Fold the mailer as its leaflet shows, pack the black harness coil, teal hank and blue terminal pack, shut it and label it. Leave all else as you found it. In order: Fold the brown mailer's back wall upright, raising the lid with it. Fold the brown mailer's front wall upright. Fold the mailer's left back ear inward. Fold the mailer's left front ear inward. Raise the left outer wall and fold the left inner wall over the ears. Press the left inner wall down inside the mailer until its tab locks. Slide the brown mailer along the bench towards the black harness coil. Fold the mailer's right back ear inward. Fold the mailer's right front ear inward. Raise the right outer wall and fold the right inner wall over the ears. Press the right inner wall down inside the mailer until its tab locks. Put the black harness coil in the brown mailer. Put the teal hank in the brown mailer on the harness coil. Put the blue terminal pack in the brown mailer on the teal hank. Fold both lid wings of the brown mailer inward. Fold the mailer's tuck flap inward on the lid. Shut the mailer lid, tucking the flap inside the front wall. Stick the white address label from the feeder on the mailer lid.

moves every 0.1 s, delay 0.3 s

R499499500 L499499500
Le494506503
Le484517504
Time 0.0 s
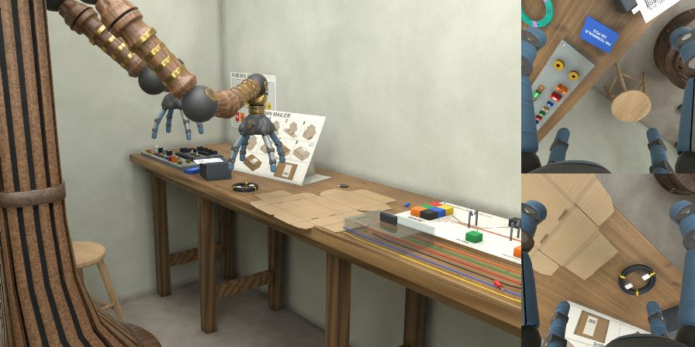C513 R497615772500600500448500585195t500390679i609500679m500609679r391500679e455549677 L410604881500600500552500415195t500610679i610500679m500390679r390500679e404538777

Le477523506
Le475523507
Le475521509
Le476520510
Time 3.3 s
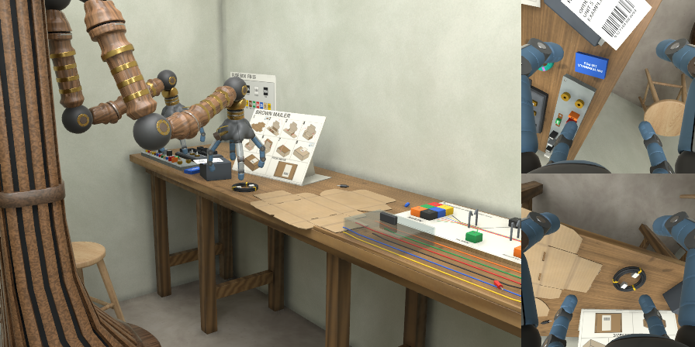C513 R476614760499598519486482597155t500410679i584500679m500584679r416500679e415570664 L417614863518596521520517404154t500590679i584500679m500416679r416500679e324575784

R479495484499513505500t500509500i489500500m500489500r511500500e496499482 L507511478508512495500t500502500i498500500m500502500r502500500
R482498482501512505500t500509500i495500500m500495500r505500500e499497474 L507509480507511495500t500497500
R485501481503510506500t500509500i496500500m500496500r504500500e501495468 L505507482506511496500t500494500i492500500m500508500r508500500
R486503481503509506500t500510500e503492465 L504507483505510497500t500486500i481500499m500519499r519500499
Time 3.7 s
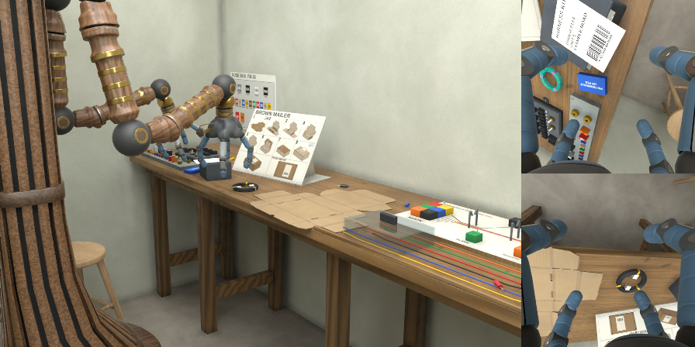C513 R465611754497598520511480597127t500422679i569500679m500569679r431500679e406572661 L421620853531590529502530405145t500585679i579500679m500421679r421500679e310575780

R486503482503510506500t500502499i492500499m500492499r508500499e503490464 L504507483505510497500t500498500i498500500m500501500r501500500
R485502482504510506500t500501500i499500500m500499500r501500500e501489462 L504506484505510497500t500502500i508500500m500492500r492500500
R484503480505510506500t500502500e499486457 L503505484505511499500
R484504478506511506500e497483453 L503503482504512501500
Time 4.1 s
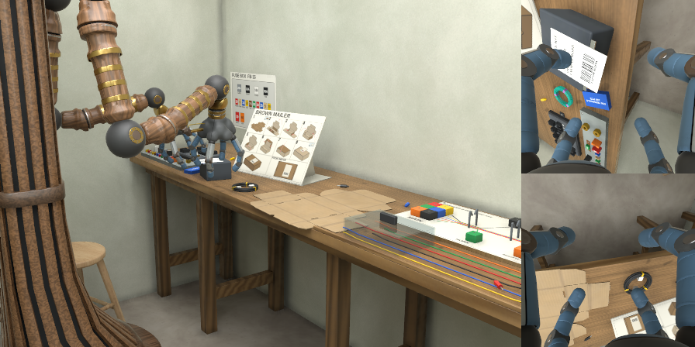C513 R459611747494596526528477593112t500433679i564500679m500564679r436500679e407569645 L424623845541586531489539408123t500575679i568500679m500432679r432500679e301573779

R484504477506512506500i501500500m500501500r499500500e502476448 L503502481504512501500
R483505476506512506500e510468443 L503502480504513501500
R484504478506511506500e513465447 L503500475504517505500
R486503481506510506500e512466455 L504497469505522509500
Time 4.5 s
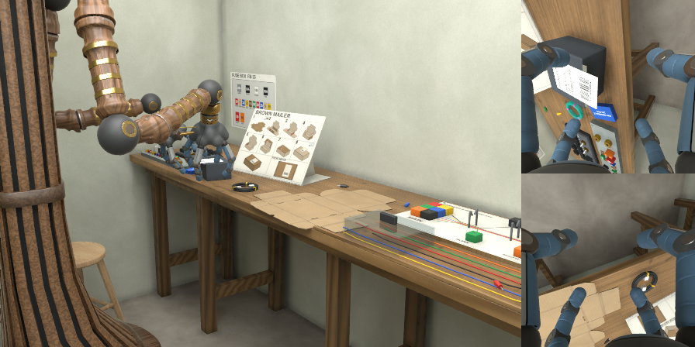C513 R453612740492594534544472586110t500434679i564500679m500564679r436500679e406561624 L425625838545584530475544414138t500579679i579500679m500421679r421500679e296572780

R490502487504507504500e508476471 L503493465504526513500
Re504489488 L502491463503527516500
L501492461503527516500
L502493458502527516500
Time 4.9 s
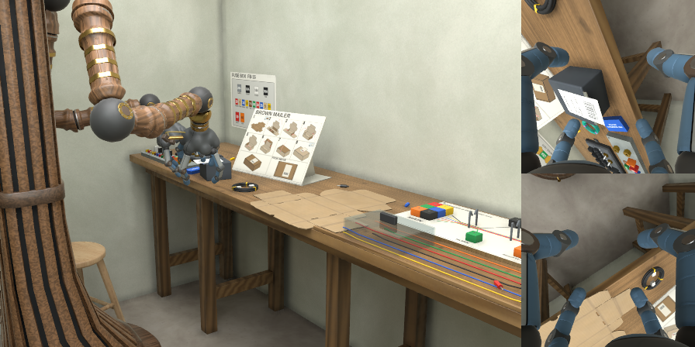C513 R446614731492589544560469574110t500435679i564500679m500564679r436500679e409548606 L427624823543588521442545432139t500579679i579500679m500421679r421500679e296572782

L501496455501527516500
L501499451500528515500
L501502448499528515500
L501504445499528515500
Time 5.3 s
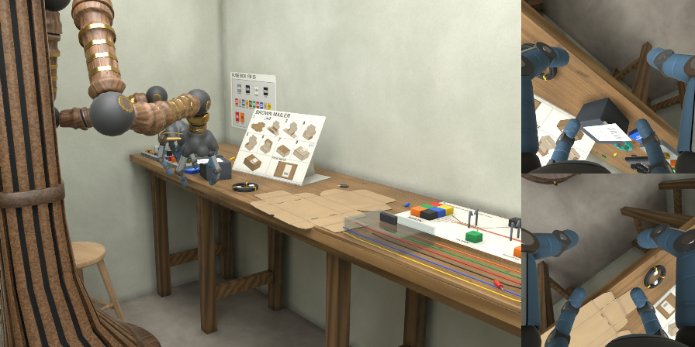C513 R446614731492589544560469574110t500435679i564500679m500564679r436500679e410547605 L427621807530595512414532461139t500579679i579500679m500421679r421500679e306574784

L502505444498528514500
L502505444498528514500
L500503461499520510500
L499501485499508504500
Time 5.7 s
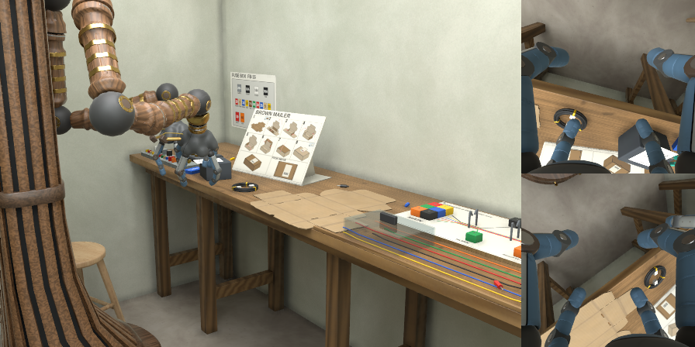C513 R446614731492589544560469574110t500435679i564500679m500564679r436500679e410547605 L427623783511599503401511503139t500579679i579500679m500421679r421500679e319575781

hold
hold
L498499501
hold
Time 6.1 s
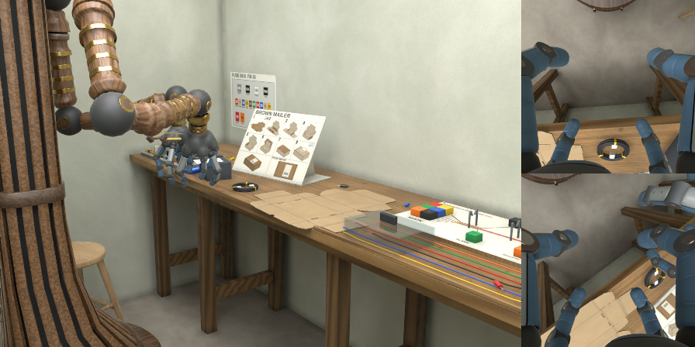C513 R447614731491589544560469574110t500435679i564500679m500564679r436500679e410547605 L427624769500600501404500527139t500579679i579500679m500421679r421500679e325575779

hold
R498499499 L498499500
hold
hold
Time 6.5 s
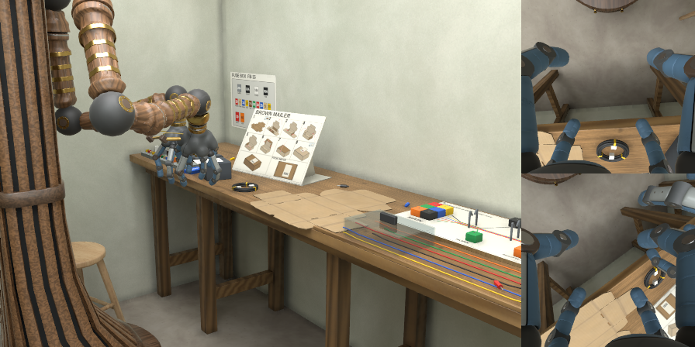C513 R446614731491589544560469574110t500435679i564500679m500564679r436500679e410547605 L427624770500600500404500526139t500579679i579500679m500421679r421500679e325575779

hold
R499498501 L499498500
R499493501e501494501 L499493500e502494500
R499485500e501485500 L499485500e502485500
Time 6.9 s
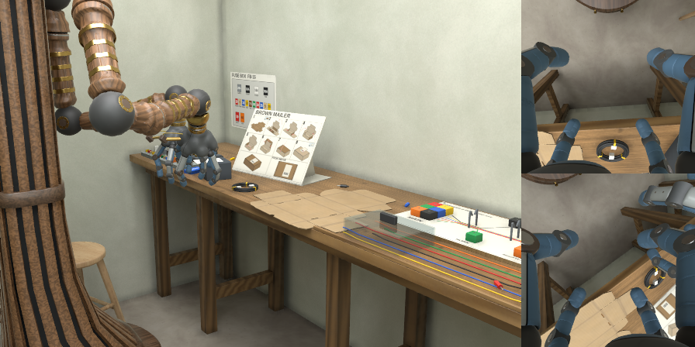C513 R446614731492589544560469574110t500435679i564500679m500564679r436500679e410547605 L426624770500600500404500526139t500579679i579500679m500421679r421500679e325575779

R499478500e501479500 L499478501e502480500
R498475500e501479500 L499475501e502479500
R498475500e501479500 L499476500e502480499
R499479500e501480501 L499480500e502480499
